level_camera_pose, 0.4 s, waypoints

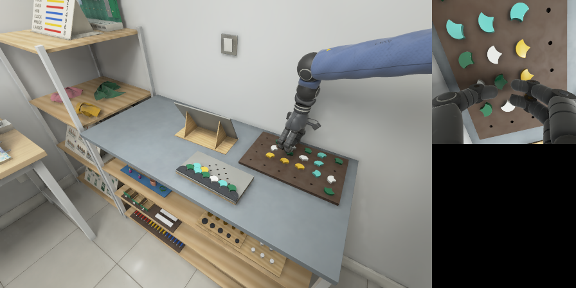R 322 575 697, -4 100 -3, -75 -5 -66, 21, tips 0 -22 159, 15 21 161, -15 21 160. Camera 628, 0 62 78, 100 0 0
R580644424496600497425495434021t500500500i500500500m500500500

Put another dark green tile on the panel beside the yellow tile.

R582644425496600497425495434021m500499500
